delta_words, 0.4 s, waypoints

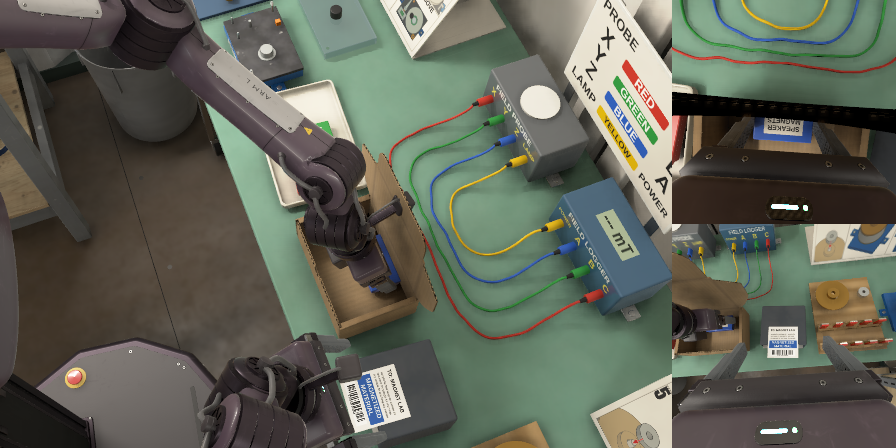R 34 940 208, 56 80 21, 36 0 -93, 110. L 73 1113 451, 32 94 13, 36 1 -93, 84. Base. Camera 1142, 1 91 42, 100 -1 0

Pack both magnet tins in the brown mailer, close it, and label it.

R right 0 L left 1 away 1 tipaway 0 open 20 B500500500
